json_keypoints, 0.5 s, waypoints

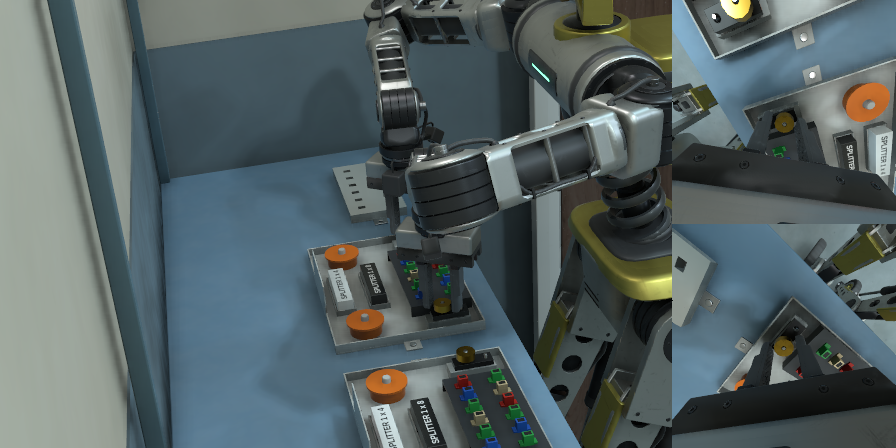R 286 -175 43, 0 0 -100, -79 62 0, 32. L 287 66 44, 0 0 -100, 85 -53 0, 32. Base. Camera 579 1427 897, -10 -88 -46, -98 16 -10
{"right": {"points": [286.5, -175.3, 162.8, 307.1, -191.3, 42.8, 265.9, -159.1, 42.8]}, "left": {"points": [287.6, 66.2, 163.8, 309.2, 52.2, 43.7, 265.0, 80.1, 43.9]}, "base": [0.0, 0.0, 0.000]}

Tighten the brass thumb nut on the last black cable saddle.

{"right": {"points": [286.5, -175.2, 163.5, 294.0, -191.7, 43.4, 279.2, -158.4, 43.5]}, "left": {"points": [286.6, 66.4, 163.4, 295.6, 49.8, 43.3, 276.8, 83.2, 43.4]}, "base": [-0.5, 0.0, 0.000]}
